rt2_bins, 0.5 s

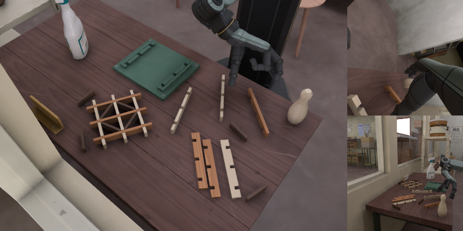R 471 152 80, 39 39 -84, -62 78 8, 115, tips 20 -12 148, 30 125 149, 8 123 150, -14 48 79. Base. Camera 1151 296 777, -50 -33 -80, -52 85 -2

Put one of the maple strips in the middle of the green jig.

0 135 119 128 128 128 128 50 128 140 128 128 117 128 128 116 128 128 128 128 128 128 128
